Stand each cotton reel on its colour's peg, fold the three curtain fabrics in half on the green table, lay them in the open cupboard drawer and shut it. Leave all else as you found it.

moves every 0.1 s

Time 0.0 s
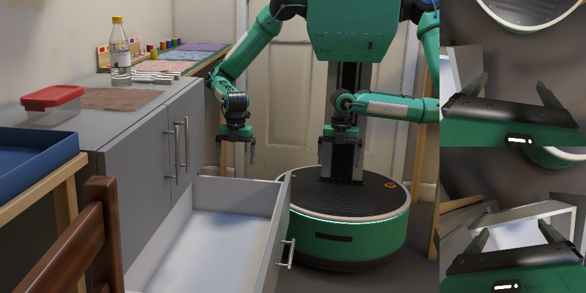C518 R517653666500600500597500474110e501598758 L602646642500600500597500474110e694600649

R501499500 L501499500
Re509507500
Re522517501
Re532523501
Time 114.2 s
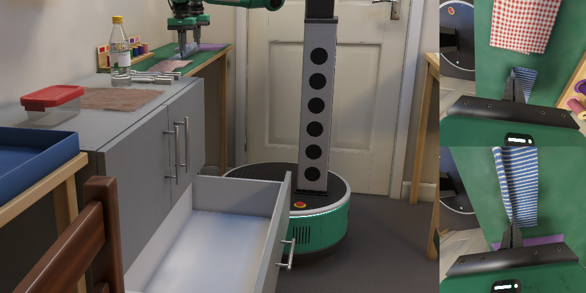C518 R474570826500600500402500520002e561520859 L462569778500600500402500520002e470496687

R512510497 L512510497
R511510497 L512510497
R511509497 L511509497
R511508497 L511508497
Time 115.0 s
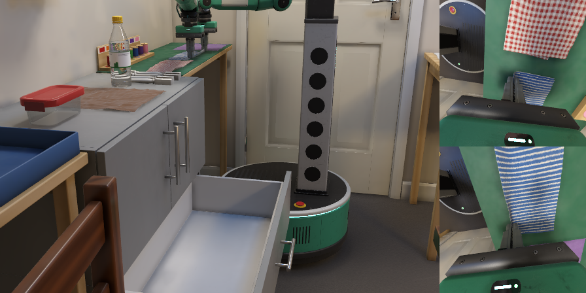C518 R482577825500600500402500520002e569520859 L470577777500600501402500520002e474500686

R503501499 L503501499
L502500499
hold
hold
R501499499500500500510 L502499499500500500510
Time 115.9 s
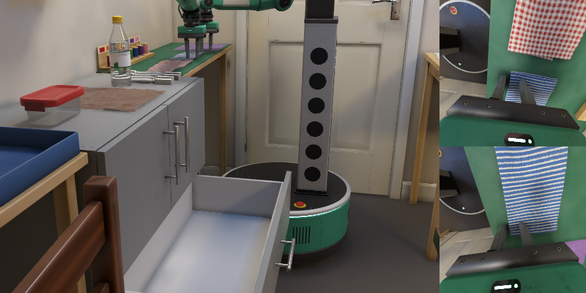C518 R484577824500600499402500520030e571520859 L472577776500600500402500520031e475501685

R507500499 L506500498
R506499499 L505499498
R504499499 L504499499
hold
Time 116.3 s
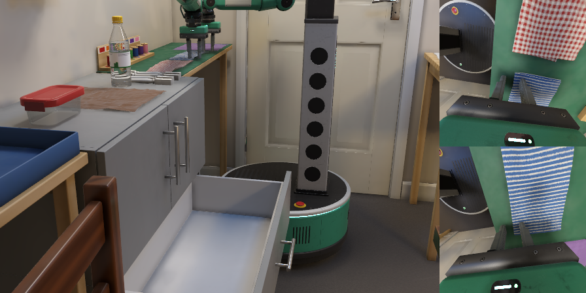C518 R486577824500600499402500520030e573520859 L474577776500600500402500520031e475502685

hold
hold
R501496499500500500503 L500495499
R501491499500500500507 L500491499500500501506
R500486499 L500487499
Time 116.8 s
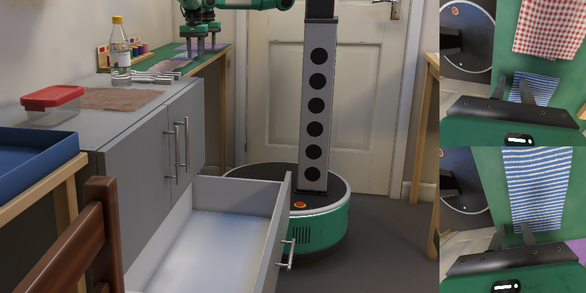C518 R486575824500600499402500520037e573520859 L473575776500600501402500520037e475501684

R500483500501500500506e495499505 L501484499500500500506
R501480500e495498506 L501479499
R501477499500500500504 L501477499499500500504
R501478499 L501478500
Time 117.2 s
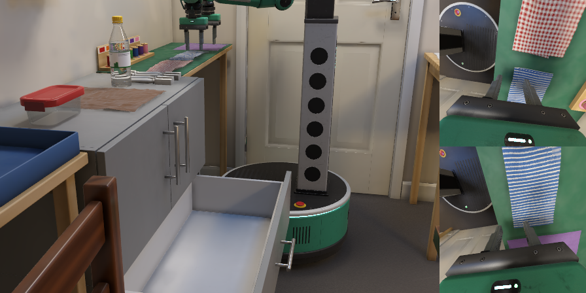C518 R486567824500600500402500520047e572519861 L474567776500600500402500520047e473499683

R501482499 L501482500
R500486500 L500486500
R500489499501499500500 L501490500
L501494499
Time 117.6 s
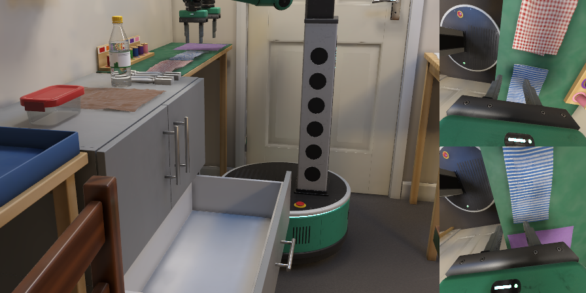C518 R486561824500600500402500519047e571519861 L474561776500600500402500520047e471497683

R501498499500500500503 L501498499500500500503
hold
hold
hold
hold
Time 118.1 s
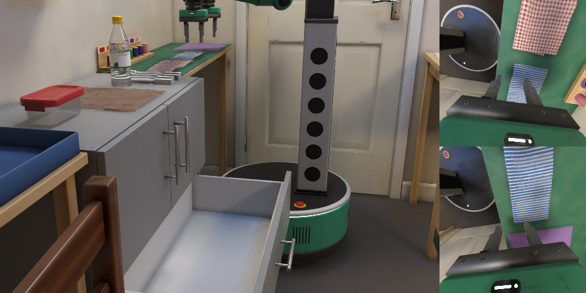C518 R486561824500600500402500519050e571519861 L474561776500600500402500520050e471497683

R500499499e500503494
Re504508481
Re507511470
Re508511466
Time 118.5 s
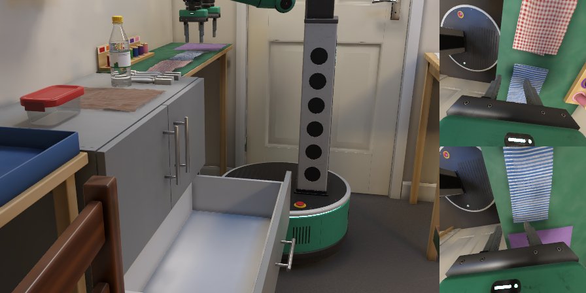C518 R486560824500600500402500519050e573522854 L474561776500600500402500520050e471498683

Re506509467
hold
hold
Re499501497
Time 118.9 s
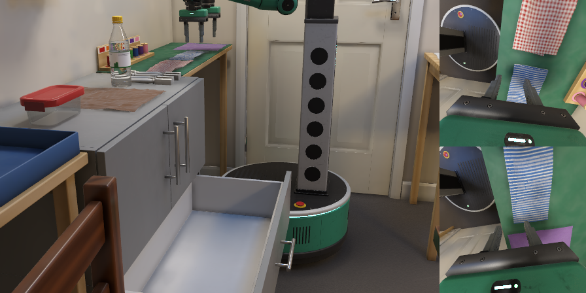C518 R486560824500600500402500519050e575524846 L474561776500600500402500520050e471497683

hold
hold
hold
B500500494
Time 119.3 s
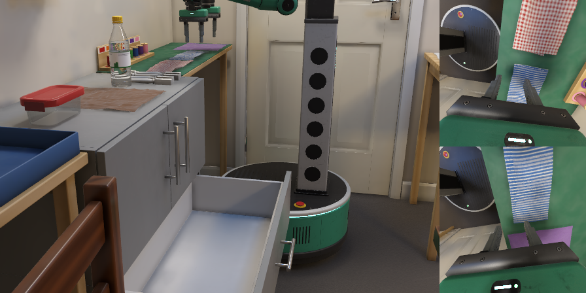C518 R486560824500600500402500519050e575524845 L474561776500600500402500520050e471497683

B500500481
B500500465
B500500451
B500500440
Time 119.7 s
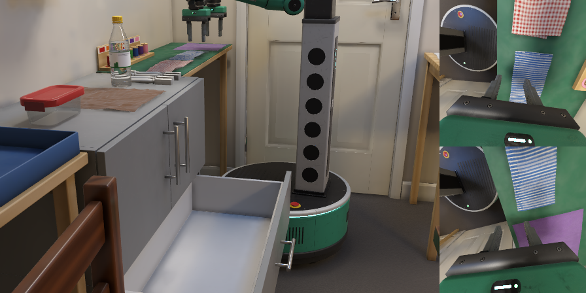C518 R494560833500600500405500531050e583524844 L477561787500600500405500531050e465497693

L501499500 B500500433
B500500429
B500500430
B500500436
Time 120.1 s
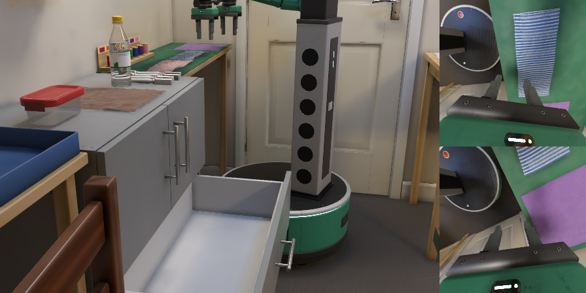C518 R512561848500600500413500550050e601524840 L485561806500600500414500550050e454497716

B500500445
B500500457
B500500471
B500500487
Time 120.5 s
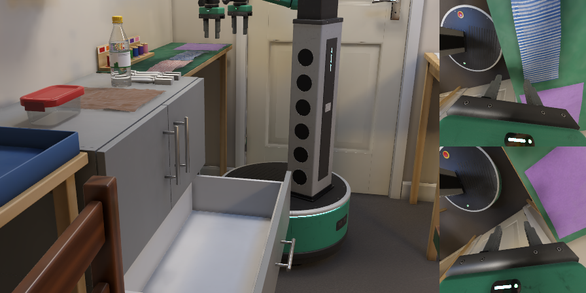C518 R523561854500600500420500559050e612524835 L491561816500600500420500560050e449497732

hold
hold
R498499503500499500500 L499499502500499500500 B500500500
R495500507500498500500 L498500505500498500500
